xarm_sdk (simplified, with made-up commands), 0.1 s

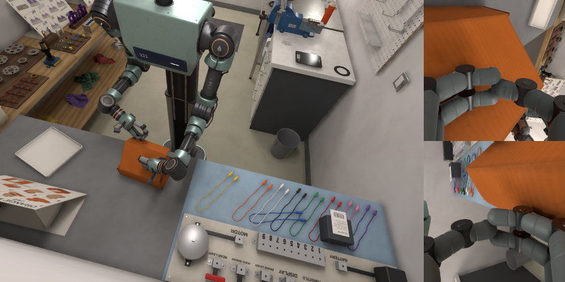R 311 -23 1040, 18 87 -45, 9 -47 -88, 0, tips 0 -7 129, 12 2 130, -12 3 130. L 429 15 1005, -18 -78 -60, 5 -62 78, 0, tips 0 6 129, 12 -3 130, -12 -3 130. Base. Camera 810 367 1914, -56 -8 -83, -29 95 10
right.set_servo_cartesian([310.7, -22.8, 1040.5, -117.3, -9.7, -6.8])
right.set_gripper_position(0)
right.move_thumb(0.0, -6.5, 128.5)
right.move_index(11.5, 2.3, 129.9)
right.move_middle(-11.5, 2.6, 130.0)
left.set_servo_cartesian([429.0, 15.4, 1005.1, 127.5, 8.7, -6.2])
left.set_gripper_position(0)
left.move_thumb(0.0, 6.1, 128.7)
left.move_index(11.5, -2.9, 129.9)
left.move_middle(-11.5, -3.0, 130.3)
base.move(0.0, 0.0, 0.0)

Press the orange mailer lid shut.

right.set_servo_cartesian([305.3, -27.2, 1018.0, -117.3, -9.6, -7.9])
right.move_thumb(0.0, -5.9, 128.4)
right.move_index(11.5, 1.9, 129.6)
right.move_middle(-11.5, 2.0, 129.7)
left.set_servo_cartesian([418.4, 16.3, 996.0, 127.5, 8.7, -6.2])
left.set_gripper_position(2)
left.move_thumb(0.0, 6.0, 128.9)
left.move_index(11.5, -2.4, 129.6)
left.move_middle(-11.5, -2.7, 129.9)
base.move(0.0, -0.1, 0.0)
